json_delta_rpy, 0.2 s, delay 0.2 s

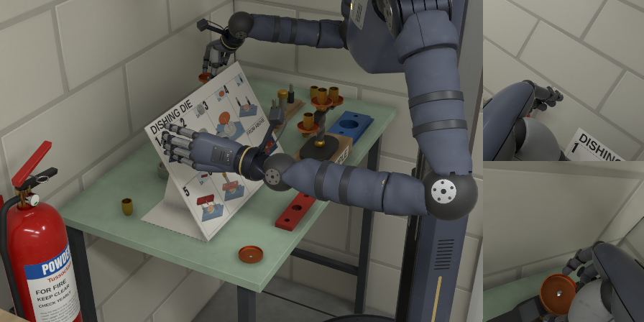R 441 -490 154, 30 7 -95, 22 -98 0, 39, tips 15 10 124, 15 84 125, 7 44 65, -10 42 58, -22 41 52. L 476 133 303, 36 -91 -18, -90 -29 -32, 96, tips 15 12 123, 21 -106 124, 4 -106 125, -13 -107 122, -28 -104 102. Base. Camera 447 1399 989, -4 -86 -51, -100 6 -2

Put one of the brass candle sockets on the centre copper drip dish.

{"right": {"grip": 0.44, "middle": {"middle_x": 0.0, "middle_y": 0.9, "middle_z": 1.9}, "little": {"little_x": -1.0, "little_y": 0.8, "little_z": 0.3}}}
